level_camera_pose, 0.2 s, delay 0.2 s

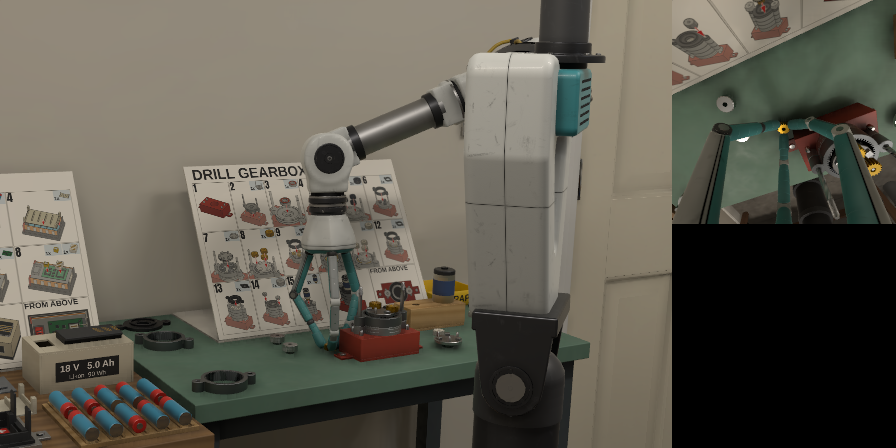R 9 485 1654, 6 99 -9, 93 -8 -36, 14, tips 0 -14 199, 11 6 199, -12 7 199. Base. Camera 500, 1 18 98, 100 -4 0
R502621663506599491593492464014t500500500i500500500m500500500 B500500500

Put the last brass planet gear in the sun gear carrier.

R503605663506599491592491461000t500502499i496498499m504499499
